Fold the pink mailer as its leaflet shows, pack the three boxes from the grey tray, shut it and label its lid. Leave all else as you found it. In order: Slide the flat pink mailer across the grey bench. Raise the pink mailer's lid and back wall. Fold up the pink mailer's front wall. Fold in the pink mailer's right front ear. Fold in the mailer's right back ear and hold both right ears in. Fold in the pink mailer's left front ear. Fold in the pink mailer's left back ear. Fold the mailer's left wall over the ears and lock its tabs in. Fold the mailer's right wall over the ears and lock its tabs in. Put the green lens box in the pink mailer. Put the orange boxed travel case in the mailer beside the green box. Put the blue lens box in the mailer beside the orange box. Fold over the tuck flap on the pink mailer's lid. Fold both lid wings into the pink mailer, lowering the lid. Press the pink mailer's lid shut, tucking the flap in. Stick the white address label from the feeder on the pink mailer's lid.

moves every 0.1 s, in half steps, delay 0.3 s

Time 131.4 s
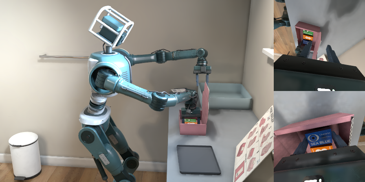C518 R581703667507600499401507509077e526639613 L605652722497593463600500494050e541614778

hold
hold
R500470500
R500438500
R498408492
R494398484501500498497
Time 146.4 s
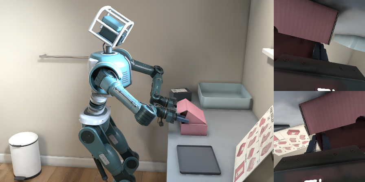C518 R574684658596526490511495599020e509649592 L580685707596526491508505600002e534643782

R485484448480470532508
R484486431471458546500
R481486432466450549508e425380415
R482482444467448548500e434388440
R487474467466450542510e463404470
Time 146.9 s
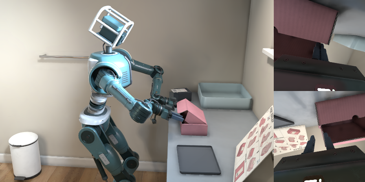C518 R565680651591541501496506600031e503641581 L580685707596526492507505600002e534643781

R492462497462452534500
R497452525456452526513
R504446544450454519500
R508448556447454514511
R511456566448456513500
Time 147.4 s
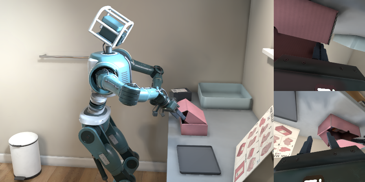C518 R562672642565574516449527582054e491615568 L580685707596526492507505600002e534643782

R512468574454460510503
R516484583464464510500e576454598
R520498594472468510500e571468605
R525504605477470509500e566480613
R526504600479472510503
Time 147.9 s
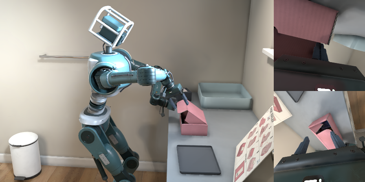C518 R564661659552586503421546539072e510597585 L580685707596526492507505600002e534644781

R525504577482478512500
R520510548488486518497
R514522519494492530500
R509536504500498546491
R504550501507500561500
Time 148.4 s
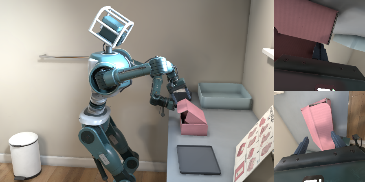C518 R570662682542591497410542510075e525593612 L580685707596525492507505600002e534644781

R502546501510502556500
R500526500507502532500
R500506500
hold
hold
